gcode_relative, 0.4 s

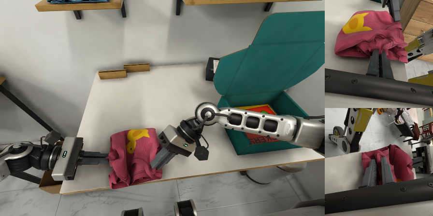R 254 -14 823, -36 71 -60, 1 65 76, 12. L 298 146 810, -2 -93 -37, -100 2 1, 4. Base. Head -8 50. Camera 116 -11 1249, 64 -9 -77, -14 -99 0

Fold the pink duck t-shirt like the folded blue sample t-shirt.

T1 G91 G1 X1.0 Y-1.2 Z1.8 A0.0 B0.0 C0.0 S17.2
T2 G91 G1 X0.0 Y0.0 Z0.0 A0.0 B0.0 C0.0 S6.1
